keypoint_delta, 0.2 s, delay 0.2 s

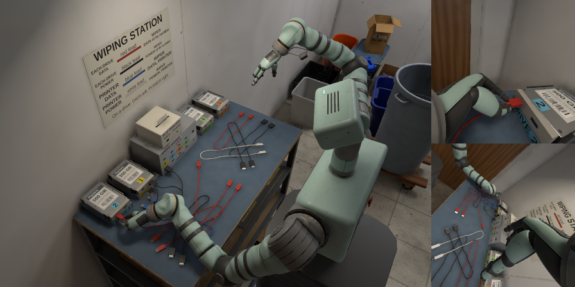R 180 769 1093, -9 98 15, -85 0 -53, 65, tips 13 -10 103, 14 89 104, 4 45 86. L -335 1087 682, -71 55 44, 52 0 85, 1, tips 9 -30 103, 13 -48 105, 6 -38 53. Base. Camera 1132, 0 71 70, 100 0 0

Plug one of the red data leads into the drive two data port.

R500500500497500498505500503t500500500i499500500m501491477 L500500500498500497503500505t504490497i503513495m500500500
